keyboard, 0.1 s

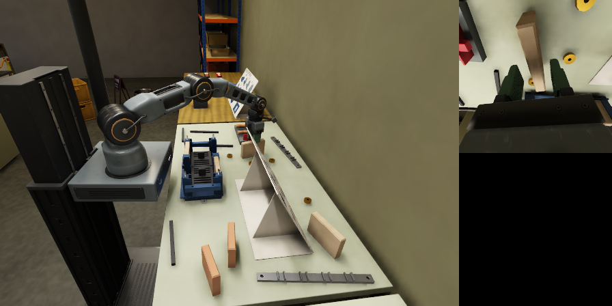R 134 575 1123, 0 100 0, 40 0 -92, 46. Base. Camera 682, 1 51 86, 100 -2 0

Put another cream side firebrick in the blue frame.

> d1 f8
